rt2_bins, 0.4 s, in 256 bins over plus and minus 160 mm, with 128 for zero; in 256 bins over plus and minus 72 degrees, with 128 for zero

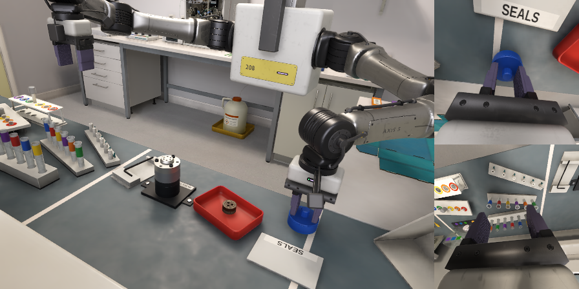R 604 -325 238, 0 0 -100, -4 100 0, 70. L 568 303 39, 0 0 -100, 4 -100 0, 32. Base. Camera 1070 363 414, -78 -43 -46, -51 86 6

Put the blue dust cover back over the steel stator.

0 128 128 128 128 128 128 66 128 128 128 128 128 128 252 128 128 128
